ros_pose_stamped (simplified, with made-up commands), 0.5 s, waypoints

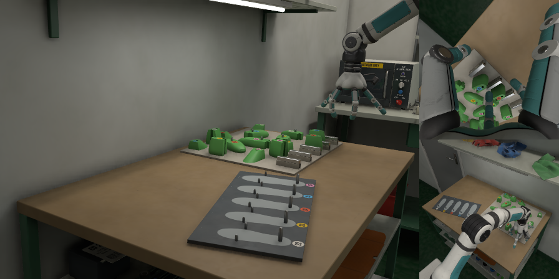R 689 -25 131, -1 0 -100, 1 100 0, 100, tips 0 -63 147, 113 -37 129, 33 45 147, -33 45 147, -113 -37 129. Base. Camera 147 1506 385, 59 -77 -23, -79 -61 3
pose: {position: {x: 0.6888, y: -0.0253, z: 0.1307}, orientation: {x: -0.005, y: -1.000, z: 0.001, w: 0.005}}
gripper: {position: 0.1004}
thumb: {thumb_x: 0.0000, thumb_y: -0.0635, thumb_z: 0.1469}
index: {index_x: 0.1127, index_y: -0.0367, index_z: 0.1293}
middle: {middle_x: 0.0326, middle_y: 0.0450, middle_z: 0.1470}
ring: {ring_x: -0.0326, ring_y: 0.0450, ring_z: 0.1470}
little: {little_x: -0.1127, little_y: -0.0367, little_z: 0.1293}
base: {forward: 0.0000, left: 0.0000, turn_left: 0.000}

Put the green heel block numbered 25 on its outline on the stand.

pose: {position: {x: 0.7709, y: 0.0354, z: 0.0927}, orientation: {x: -0.009, y: -1.000, z: -0.001, w: 0.002}}
gripper: {position: 0.0745}
thumb: {thumb_x: 0.0000, thumb_y: -0.0464, thumb_z: 0.1470}
index: {index_x: 0.1131, index_y: -0.0370, index_z: 0.1292}
middle: {middle_x: 0.0261, middle_y: 0.0360, middle_z: 0.1470}
ring: {ring_x: -0.0261, ring_y: 0.0360, ring_z: 0.1470}
little: {little_x: -0.1131, little_y: -0.0370, little_z: 0.1292}
